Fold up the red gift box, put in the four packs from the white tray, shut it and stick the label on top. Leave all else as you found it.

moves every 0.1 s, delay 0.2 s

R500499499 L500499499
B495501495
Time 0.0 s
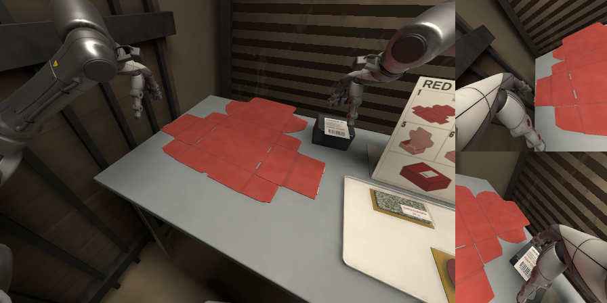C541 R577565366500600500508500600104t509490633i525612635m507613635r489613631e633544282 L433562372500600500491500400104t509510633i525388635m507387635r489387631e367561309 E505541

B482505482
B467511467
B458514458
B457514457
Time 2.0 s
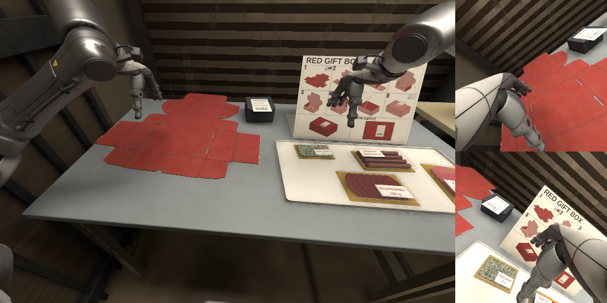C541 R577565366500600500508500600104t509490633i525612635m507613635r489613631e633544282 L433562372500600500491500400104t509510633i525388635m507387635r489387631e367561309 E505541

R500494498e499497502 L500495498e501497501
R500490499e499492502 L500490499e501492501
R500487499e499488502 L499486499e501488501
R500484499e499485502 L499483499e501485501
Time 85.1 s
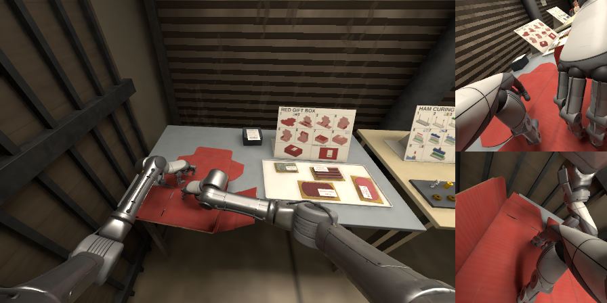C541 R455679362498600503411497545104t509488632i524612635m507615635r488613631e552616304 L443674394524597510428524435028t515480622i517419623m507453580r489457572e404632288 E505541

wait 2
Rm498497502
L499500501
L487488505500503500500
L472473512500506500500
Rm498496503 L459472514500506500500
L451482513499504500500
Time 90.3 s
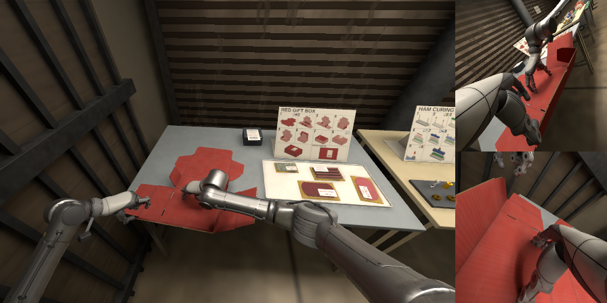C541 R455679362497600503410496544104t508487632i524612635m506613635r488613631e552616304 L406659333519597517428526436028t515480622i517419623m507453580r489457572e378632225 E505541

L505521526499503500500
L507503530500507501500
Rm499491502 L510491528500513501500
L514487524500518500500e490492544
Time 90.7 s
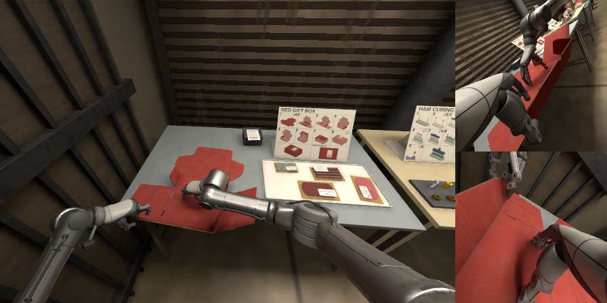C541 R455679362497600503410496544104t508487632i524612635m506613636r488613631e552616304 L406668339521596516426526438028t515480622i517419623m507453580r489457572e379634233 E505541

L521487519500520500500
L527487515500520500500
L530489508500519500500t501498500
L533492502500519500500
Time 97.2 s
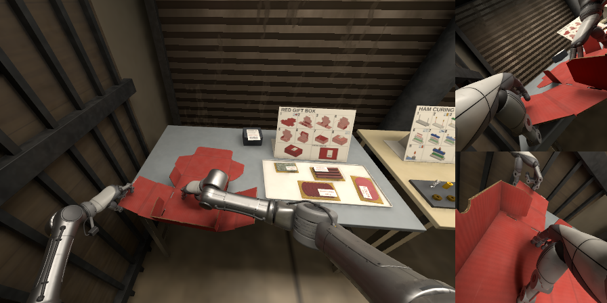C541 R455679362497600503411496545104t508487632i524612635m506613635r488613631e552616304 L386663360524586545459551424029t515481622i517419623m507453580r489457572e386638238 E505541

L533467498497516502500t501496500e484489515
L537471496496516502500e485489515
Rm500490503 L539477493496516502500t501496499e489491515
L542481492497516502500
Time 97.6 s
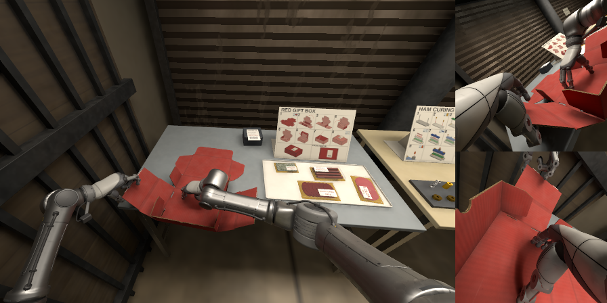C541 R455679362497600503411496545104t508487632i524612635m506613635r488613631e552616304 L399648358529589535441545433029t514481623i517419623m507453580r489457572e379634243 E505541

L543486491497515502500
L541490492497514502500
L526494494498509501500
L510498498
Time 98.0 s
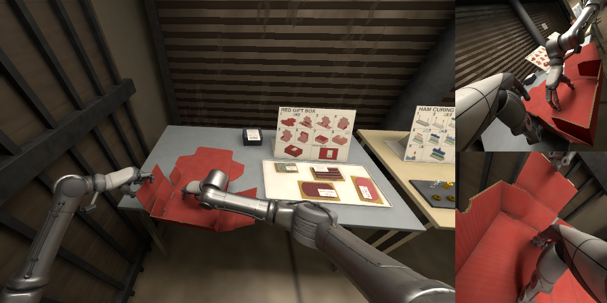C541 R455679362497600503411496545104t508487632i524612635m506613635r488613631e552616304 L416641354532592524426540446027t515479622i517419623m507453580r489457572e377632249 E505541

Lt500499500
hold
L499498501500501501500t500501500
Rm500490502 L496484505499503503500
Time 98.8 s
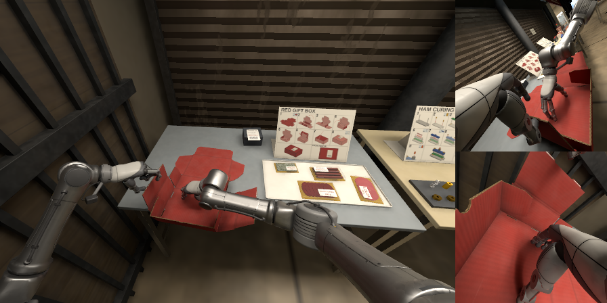C541 R455679362497600503411496545104t508487632i524612635m506613635r488613631e552616304 L418633356529594518418534454027t515480622i517420623m507453580r489457572e372625260 E505541

L507508537503516509500t500499500m500500499r500500499
L508510537504517509500t501496500m500501500r499500500
L508511537504517510500i500503500m500501500r500500501
L508511537504516510500t500493499i501508498m500500497r500500498
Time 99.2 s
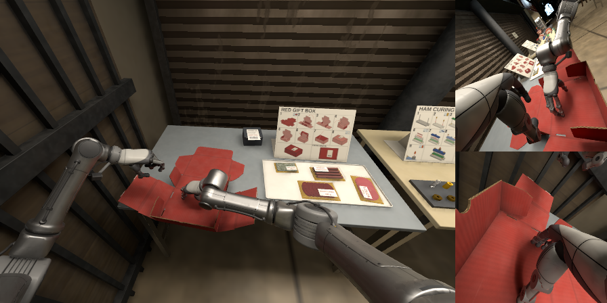C541 R455679362497600503411496545104t508487632i524612635m507613635r488613631e552616303 L420634370521597516406524475023t515477622i517424623m507453580r489457571e374617280 E505541

L508511537504516510500t500499500i500499500m500499500r501500500
Rm500489503 L509512537504516510500
L508513536504515510500i499496501m500500502r500500501
L506518529504513508500
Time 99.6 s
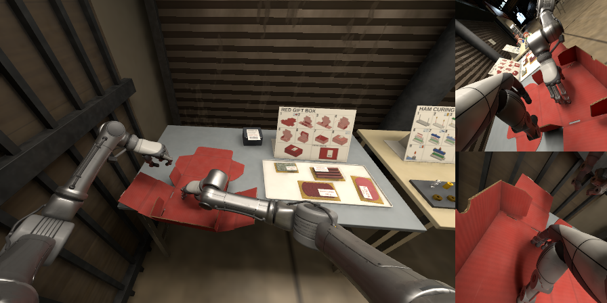C541 R455679362497600503411496545104t508487632i524612635m507613635r488613631e552616303 L423639385511598517401511501017t516473622i518427623m507453579r490457570e382608300 E505541

L505525521503509506500
L503535512502505504500
L501540504t500498500i500502500
L502538500t500499500i500501500
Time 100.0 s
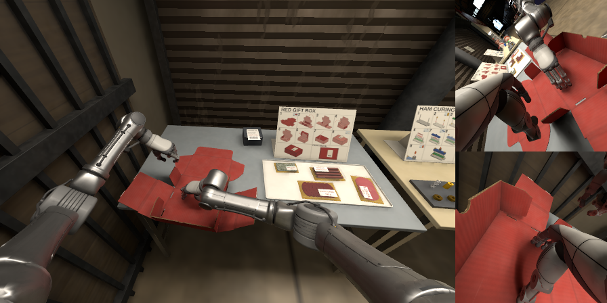C541 R455679362497600503411496545104t508487632i524612635m507613635r488613631e552616303 L425648397504598519402501518020t516474622i517424623m507453580r489457571e391604310 E505541

L503532499t500496499i500503499m500500499r500500499
L504523499t500499500i500501500m500500501r500500501
L503515499t501496500i501504500m500500501r500500501
L503507500t500496501i500504501
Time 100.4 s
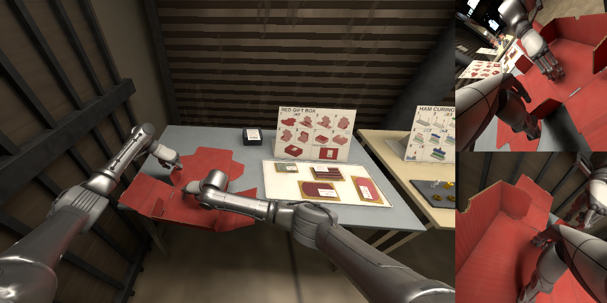C541 R455679362497600503411496545104t508487632i524612635m507613635r488613631e552616303 L426663397504598520402500519016t516472622i517426623m507453580r489457571e395608310 E505541

Lt501496500i501504500
L502500500t501495500i501505500
L502500500t501495500i501505500
L502500500t501495500i500505500
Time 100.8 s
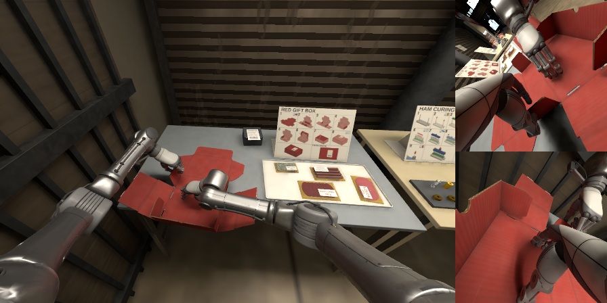C541 R455679362497600503411496545104t508487632i524612635m507613635r488613631e552616303 L427666397504598520402500519010t517468622i518430624m507453581r489457572e396608309 E505541

L502500500t501495500i500505500
Lt501495500i500505500
Lt501495500i501505500
Lt501495500i501505500
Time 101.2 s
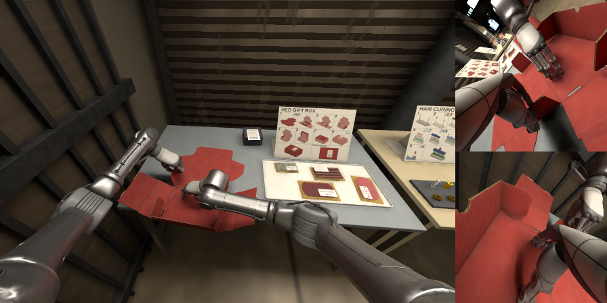C541 R455679362497600503411496545104t508487632i524612635m507613635r488613631e552616303 L428666397504598520402500518000t518462622i519437624m507453581r489457572e396609309 E505541

Lt501495500i501505500
Rm499489502 Lt500499500i500502499
Lt500495497i500506496m500500498r500500498
L501501499t501491496i502510494m500500496r500500497
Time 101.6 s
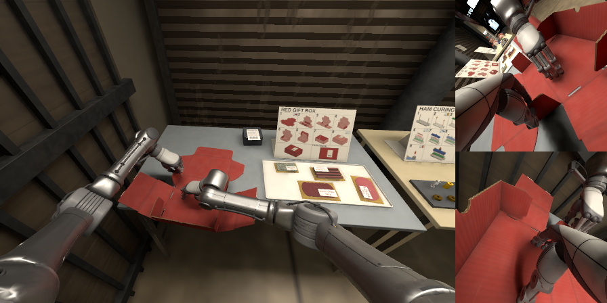C541 R455679362497600503411496545104t508487632i524612635m506613635r488613631e552616303 L428666397504598520402500518000t518457623i520441624m507453581r489457572e396609309 E505541

Lt501489495i502510494r500500497
Lt501489496i502510495m500500496r500500497
Rm500488503 Lt501489496m500500497r500500497
Lt501489496m500500497r500500497
Lt501489495m500500497r500500497
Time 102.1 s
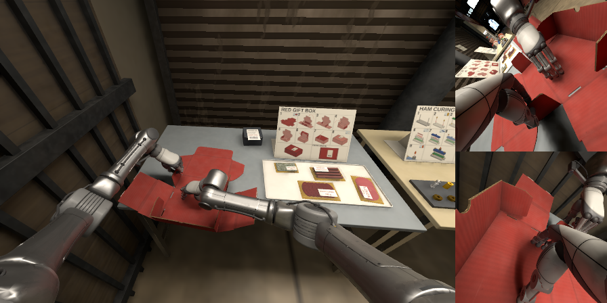C541 R455679362498600503411496545104t508487632i524612635m506613635r488613631e552616303 L428666396504598520402500518000t519456622i520442623m507453575r489456568e396609309 E505541

L500498496501500500500t501490495m500500497r500499497
L499494490503500499500t501490495m500500497r500499497
L497493484504500499500t501490496m500500497r500499497
L496493482505500499500
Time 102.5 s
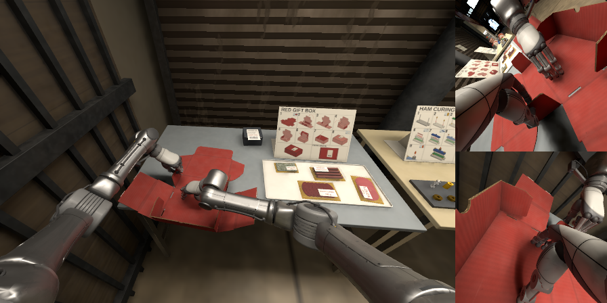C541 R455679361497600503411496545104t508487632i524612635m506613635r488613631e552616303 L428665395504598521402500518000t519456622i520442624m507453572r489456564e393611306 E505541

L496495481505500499500t501490496i501511494m500499498r500499498
L497497480505501499500t501489496r500498499
L496499480504500498500
L496501479504500498500t501489495m500499499
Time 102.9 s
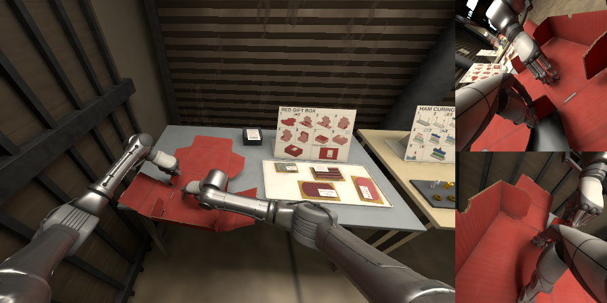C541 R455679361497600503411496545104t508487632i524612635m506613635r488613631e552616303 L427663389505596529402499518000t519456622i519442624m507452569r489455561e386616296 E505541

L496503479505500499500
L496505480505500499500t501489495
L496506481505500499500t501489496
Rm500488503 L497508481504501499500t501489496i502512494
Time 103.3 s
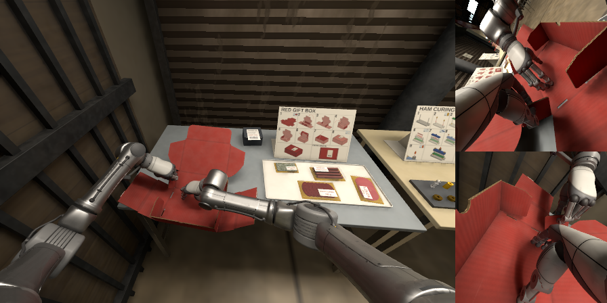C541 R455679362497600503411496545104t508487632i524612635m506613635r488613631e552616303 L425663381506593536402500518000t519456622i519442624m507451567r489453560e381620285 E505541

L497510482504501499500t501489496
L497512483505500499500t501489495
R504515498 L498513484505500499500t501488495
R504512498 L498514486504500499500t501488495
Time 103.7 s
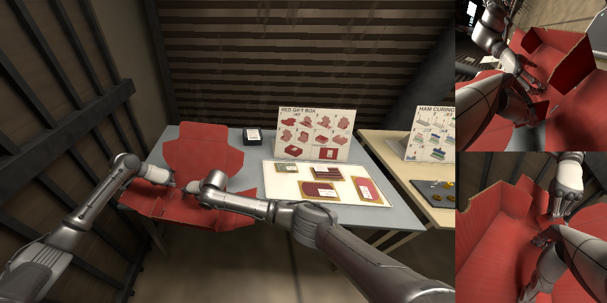C541 R455679362497600503411496545104t508487632i524612635m506613635r488613631e552616303 L424666374508590543402500519000t519456623i519442624m507451567r489453560e378624275 E505541

R507511503m500487503 L500512493503500499500t501488495
R512511509m500487503 L505508502t501488495
R516511516m499487503 L508505509t501488495i502511494
R519512520 L510505513t501488495
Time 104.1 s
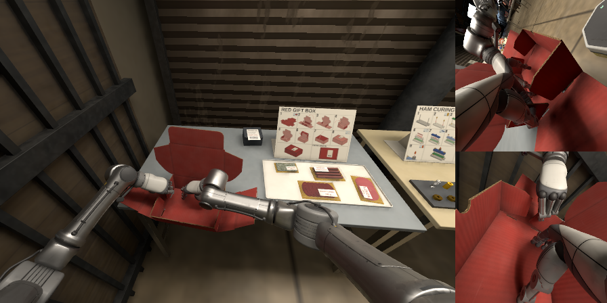C541 R456678363497600503411496545104t509489632i524612635m508613636r488613631e553615304 L424669370509587548402500518000t518456622i519443624m507451566r489453560e378627270 E505541

R520512520m497490502 L510505514t501488495
R520513519 L510506513t501488495
R515513513m496493501 L509506512t501488495e511503511
R509513504m496494501 L507506509t501488495i502510494
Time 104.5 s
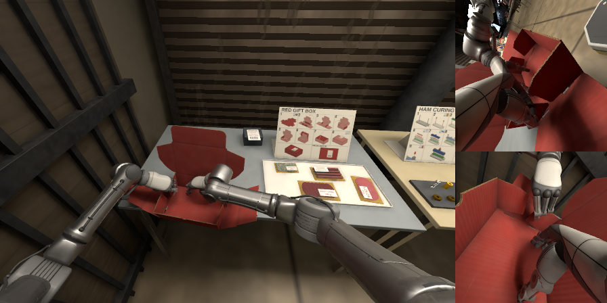C541 R461678370497600503411496545101t509493633i524612635m509609637r488613631e554612308 L427670375509587548402500518000t518457622i519443624m507451566r489453560e381627275 E505541

R504513498m497495501 L504505507t501488495
Rm498497501 Lt501488495
Rm499498501 Lt501487495
Rm499499501 L502506503
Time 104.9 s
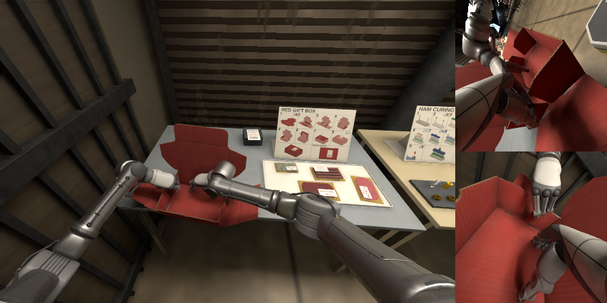C541 R462678372498600503411497545101t509493633i524612635m505608636r489613631e553611308 L429669377509587548402500518000t518457622i520443623m507450565r489453560e383627277 E505541

Rm500499501 Lt501487495
Rm500500501
Rm500501501
Rm500502501
Rm500503501
Rm501503501
Rm501504501
Rm501505501
hold
Rm501506500
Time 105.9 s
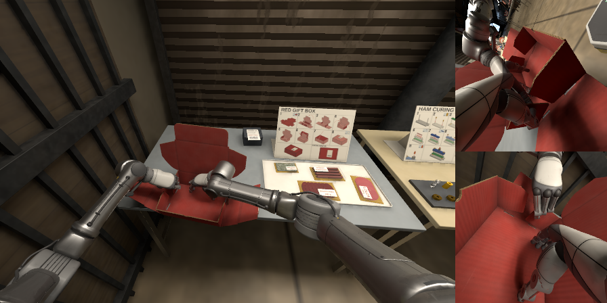C541 R462678372498600503411497545101t509494633i524612635m506610636r489613631e553611308 L429669378509587548402500518000t518458622i520443623m507450565r489453560e383627277 E505541

Rm501507500
hold
Rm501508500
hold
R503511498m501509500
R504494495
R505471492m500508499
R505449491t500497500m500500499e523484510
R506441489t499496500m499495500
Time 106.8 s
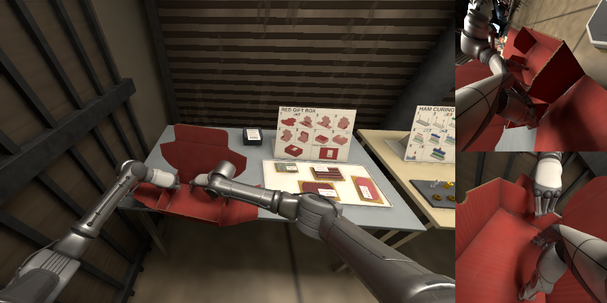C541 R464673369499600501411498546104t509494633i524612635m507619635r489613631e557611307 L429670377509587548402500518000t518457622i520443623m507450565r489453560e384627276 E505541

R508443488500500501500
R512449487501501501500t500500501i500498501m500494501r500498500
R523459485502503502500m500496500
R533470483502505504500t500503501i500497501m500499500r500499500
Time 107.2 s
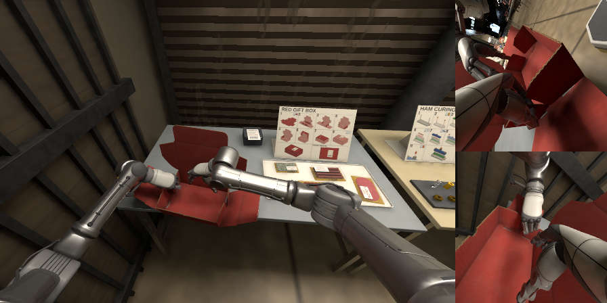C541 R467651365498600503411497546104t509490633i524612635m506613636r489613631e568604310 L429670377509587548402500518000t518457622i520443623m507451566r489453560e383627275 E505541

R544481480504506507500t500503501i500497501m500497500r500497500
R552489478505507508500t500506502m500498500r500495500
R555493477505508508500t500497500i500501500m500500499r500499500
R555494476505508508500t500499499i500499499m500498499r500498500
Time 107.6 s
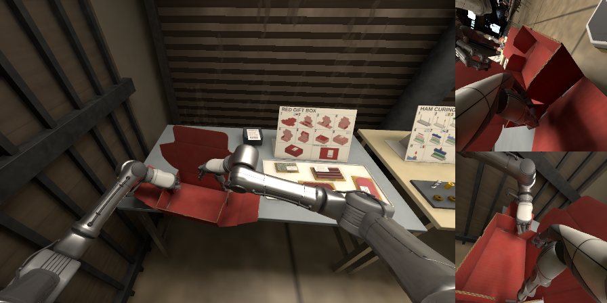C541 R483642357489599510417486553098t509495634i524609636m506609636r489609631e588609300 L429670377509587548402500518000t518457622i520443623m507451566r489453560e383627275 E505541

R555494476506508508500t500502499m500495500r500496500
R555494476506509508500t501503500i501499499m500494501r500495500
R555495476506509508500t501505499i501498498m500494500r500495500
R555495477506508508500i501497498m500495500r500496500
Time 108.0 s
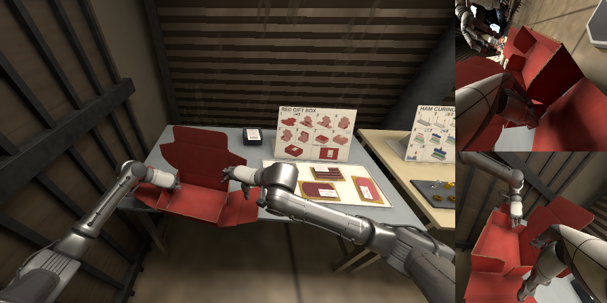C541 R505639348479596520426471561091t510496634i524603637m506605635r489605631e608615278 L429670377509587548402500518000t518457622i520443623m507451566r489453560e383627275 E505541

R553498478506508508500t501504500m500496500r500496500
R550503480507508508500t501504500i500501499r500498500
R541518486509506510500i499500500 Lt501487495i502510494
R531535493511504511500t500510501i499495501m500497500 Lt501487495
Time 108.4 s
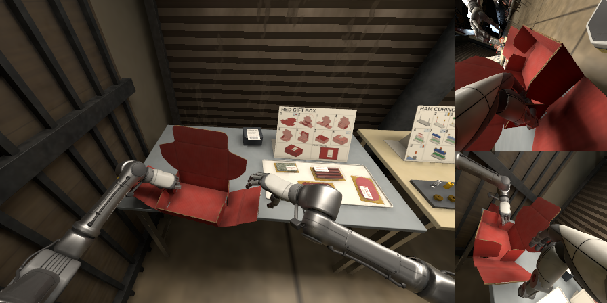C541 R527638340471590532439457566083t510501634i525601635m506600635r489600631e622617250 L429670377509587548402500518000t518457622i520443623m507451566r489453560e383627276 E505541

R523544497510503508500t500501500i500498500m501500500 Lt501487494
R517544498506502505500m500501500 Lt501488494
R509538499503500502500 Lt501488494
R503530499t500498500 Lt501488495
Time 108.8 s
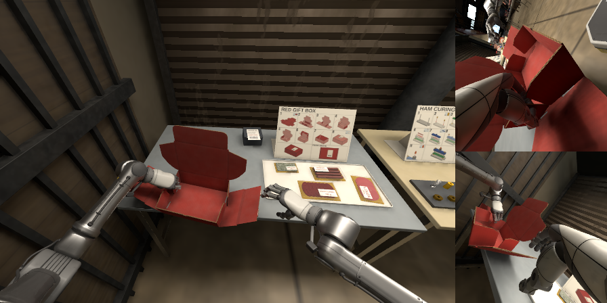C541 R537654339462581544447442562078t511505634i525599636m507599635r489600631e620623231 L429670377509587548402500518000t518457622i520443623m507451566r489453560e383627276 E505541

R491516502500497500500 Lt501487495
R480503504500496500500 Lt501487495
R475491507500495500500 Lt501487495
R473484506500494500500 Lt501487495
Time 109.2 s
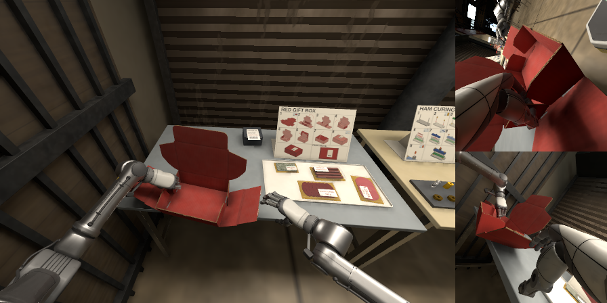C541 R534662340460580544446441559080t511503634i525599635m506599635r489600631e617626233 L429670377509587548402500518000t518457623i520443623m507451566r489453560e383627276 E505541

R472481507500492500500 Lt501487494
R471482507500492500500 Lt501488494
R470485508501491500500 Lt501488494
R469488508500490501500 Lt501487495
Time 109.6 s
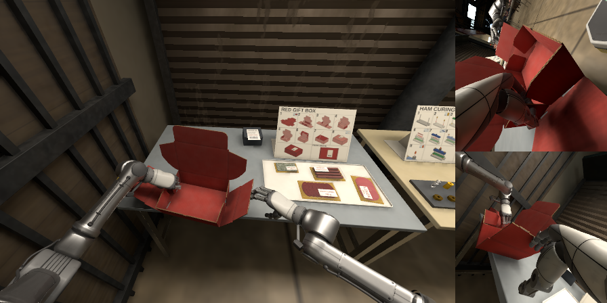C541 R522655343456580539440441553080t511503634i525599635m506599635r489600631e617623246 L429670377509587548402500518000t518457622i520443623m507451566r489453560e383627276 E505541

R469492509500489501500 Lt501487495
R468495510500488501500 Lt501487495
R467499510500487500500 Lt501487495
R467502509500486499500 Lt501487495
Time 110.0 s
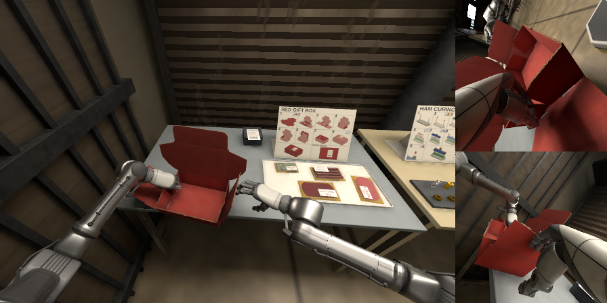C541 R508652347449580532433440543080t511503634i525599635m506599635r489600631e616617264 L429670377509587548402500518000t518457623i520443623m507451566r489453560e383627276 E505541

R469507508500486499500 Lt501487495
R471511508499487499500 Lt501488495
R473516508499488498500 Lt501488494
R474520507499490497500 Lt501487494
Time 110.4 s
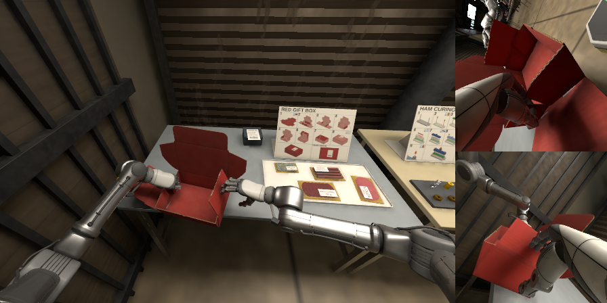C541 R495655350444580522425440529080t511503634i524599635m506599635r489600631e610605286 L429670377509587548402500518000t518457623i520443623m507451566r489453560e383627276 E505541

R483515504499494498500 Lt501487495
R492507501 Lt501487495
R499502499500499499500 Lt501487495
Lt501487495
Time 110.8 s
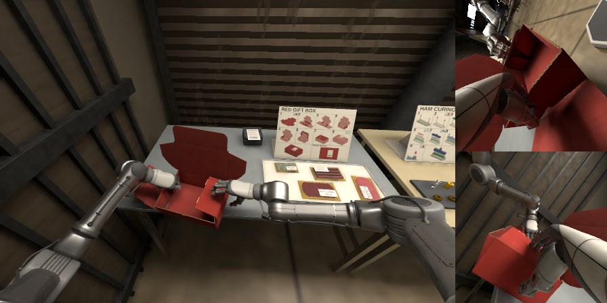C541 R488661352444581515422442522080t511503634i525599635m506599635r489600631e603600297 L429670377509587548402500518000t518457623i520443623m507450566r489453560e383627275 E505541

Rm501500501 Lt501487495
R498501499 Lt501487495
R490500499498501493500m501499501 Lt501487494
R480499500496501486500 Lt501487494
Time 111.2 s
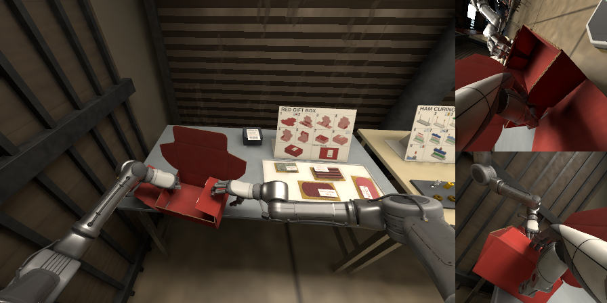C541 R488661353444581515421442521081t511503634i525599635m506600635r489600631e602599298 L429670377509587548402500518000t518457623i520443623m507451566r489453560e383627276 E505541

R475499500495501482500m500498501 Lt501487494
R475500500495501481500t500501500i500499500r500499500 Lt501487495
R484503500495501482500m499500500r500497500 Lt501487495
R493507500495500484500t500509501i500495501m500498500r500494500 Lt501488495
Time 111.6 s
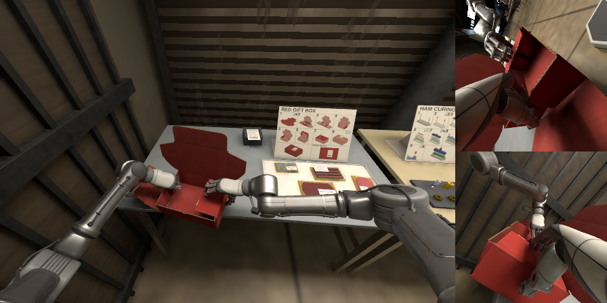C541 R479661353464592511411462525081t511502634i525599635m507599636r489600631e594594306 L429670377509587548402500518000t518457622i520443623m507451566r489453560e383627276 E505541

R499508499496500486500t501510501 Lt501487494
R501509499497500488500t501510500 Lt501487494
R500511499497500489500t500510500i500496500 Lt501487494
R500510499497500490500t500510500i500495500m500497500r500499500 Lt501487495
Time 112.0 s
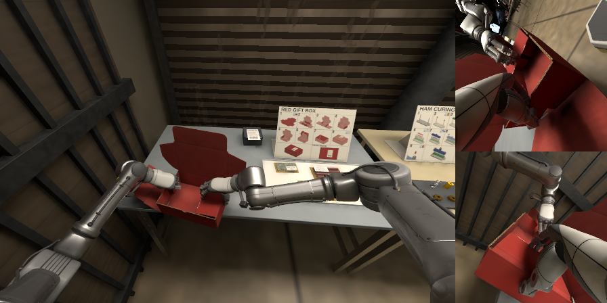C541 R479664353482598506406482527077t511505634i525597636m507599635r489594631e587585314 L429671377509587548402500518000t518457623i520443623m507451566r489453560e383627276 E505541

R501508498497500492500t500509501m500497500r500498500e483482512 Lt501487495
R502506498498500494500t500507500r500497500 Lt501487495
R502505498498500495500t500506500i500496500m500498500r500497500 Lt501487494
R502505498498500495500t500506500m500498500 Lt501487494
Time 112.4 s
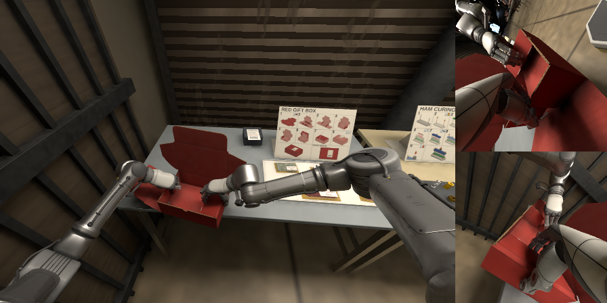C541 R480667353494600502404494528069t512509634i525594636m507595635r489592631e581579318 L429671377509587548402500518000t518457623i520443623m507451566r489453560e383627275 E505541

R503505498499500495500t500506500i500495500m500497500r500498500 Lt501487494
R503505498499500496500t499505500i500495500m500497500r500497500 Lt501487495
R503504498499500497500t499505500i500495500m500497500r500497500 Lt501487495
R503503498t499505500i500495500m500497500r500497500 Lt501487495
